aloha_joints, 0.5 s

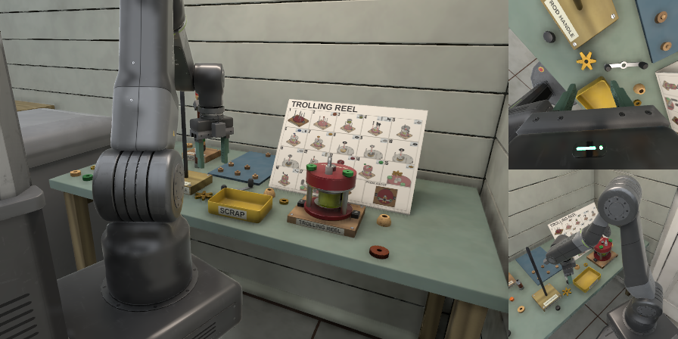R joints -42 28 102 -1 51 -37, 402 220 116, 0 -1 -100, 98 -18 0, 65. Torso joints 362. Base. Camera -208 -483 417, 70 63 -33, 67 -74 2
[-0.737, 0.485, 1.779, -0.009, 0.883, -0.646, 0.59, 0.362, 0.000, 0.000, 0.000]

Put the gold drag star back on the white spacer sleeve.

[-0.809, 0.521, 1.765, -0.005, 0.855, -1.047, 0.59, 0.362, 0.000, 0.000, 0.000]
